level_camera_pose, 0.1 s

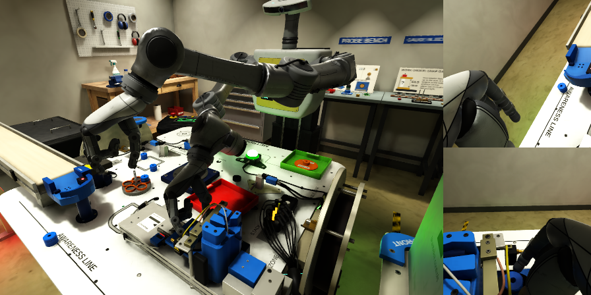R -59 358 385, 28 85 -45, -85 0 -53, 20, tips 14 25 134, 16 75 136, 7 47 80, -11 44 71. L -212 215 409, 0 100 0, 92 0 40, 26, tips 14 -22 134, 16 -80 136, 7 -47 80, -11 -44 72. Base. Camera 450, 0 40 92, 100 0 0
R485590346528585455415500447020t500500500i500500500m500500500r500500500 L447554352500600500592500540026t500500500i500500500m500500500r500500500 B500500500

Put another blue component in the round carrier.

R485590346528585455415500447010t502508500i500494500r500500499 Lt501499500r499500500
